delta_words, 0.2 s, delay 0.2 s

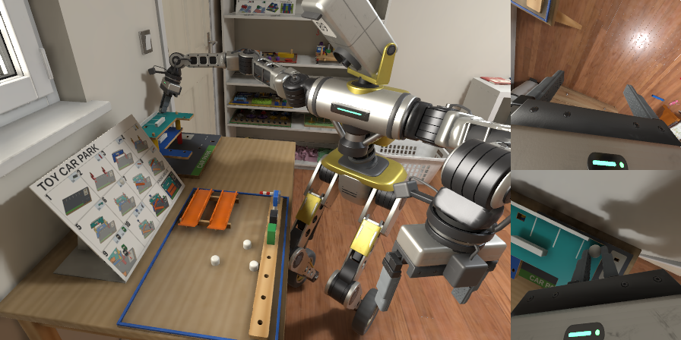R -386 441 1235, -37 91 -20, -48 -1 88, 21. L 246 374 277, -1 100 0, 99 1 11, 110. Base. Camera 613, 1 51 86, 100 -2 0

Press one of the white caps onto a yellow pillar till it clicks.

R tipaway 0 open 15 L left 2 up 2 away 1 tipaway 0 B500500500
